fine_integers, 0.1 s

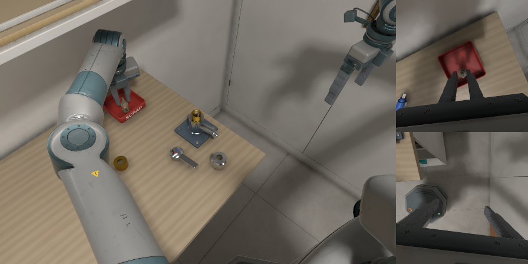R 376 -471 204, 0 0 -100, 0 -100 0, 128. L 834 52 66, 19 -1 -98, -6 -100 0, 25. Base. Camera 155 218 771, 48 -35 -81, -57 -82 2
37585,-47086,20352,-31382,-22,32,12800,83438,5187,6564,31204,-1006,2971,2454,0,0,0

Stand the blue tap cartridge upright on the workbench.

37603,-47079,20351,-31388,-21,36,12800,83282,5565,8950,31180,-1412,2675,5054,5,8,4
